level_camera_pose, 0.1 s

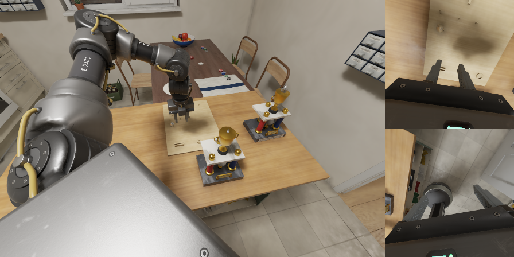R 578 372 53, 0 100 0, 76 0 -65, 110. L -55 508 519, -3 99 11, 98 0 20, 40. Base. Head 41 48. Camera 637, 0 74 67, 100 0 0
R645593263500600500576500435110 L486627380497599511598500520040 B500500500 E500500

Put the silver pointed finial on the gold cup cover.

L477636390499600505598500520040
